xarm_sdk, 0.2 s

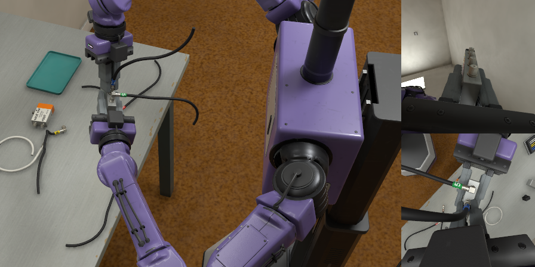R 501 -2 1152, 3 30 -95, 66 71 24, 11. L 507 3 1109, 31 -95 0, 92 30 26, 24. Camera 231 833 2049, 4 -63 -78, -99 -11 4
right.set_servo_cartesian([501.3, -2.2, 1152.2, 165.9, -10.1, 139.4])
right.set_gripper_position(95)
left.set_servo_cartesian([506.6, 3.1, 1108.8, 90.6, 74.7, 18.6])
left.set_gripper_position(218)

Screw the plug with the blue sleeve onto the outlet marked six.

right.set_servo_cartesian([497.2, -4.3, 1151.7, 163.9, -17.0, 113.4])
right.set_gripper_position(0)
left.set_servo_cartesian([505.9, 3.3, 1109.6, 90.0, 74.9, 18.1])
left.set_gripper_position(4)
